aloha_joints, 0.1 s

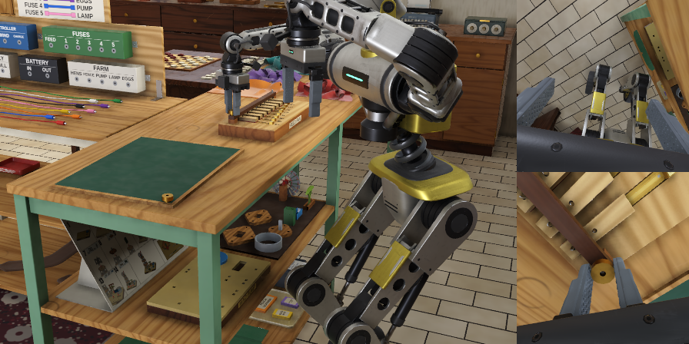R joints 73 116 -79 114 -85 84 159, 226 -528 842, 0 0 -100, -32 95 1, 26. L joints 125 46 -89 114 123 -103 72, 333 161 1040, 0 0 -100, 0 -100 0, 110. Torso joints 291. Base. Camera 906 1311 1371, -36 -86 -35, -92 38 1
[2.175, 0.794, -1.546, 1.983, 2.153, -1.803, 1.264, 1.00, 1.277, 2.031, -1.375, 1.983, -1.476, 1.461, 2.773, 0.23, 0.291, 0.000, 0.000, 0.000]

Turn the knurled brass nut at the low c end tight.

[2.175, 0.795, -1.546, 1.984, 2.153, -1.803, 1.264, 1.00, 1.279, 2.038, -1.375, 1.990, -1.478, 1.455, 2.773, 0.33, 0.291, 0.000, 0.000, 0.000]
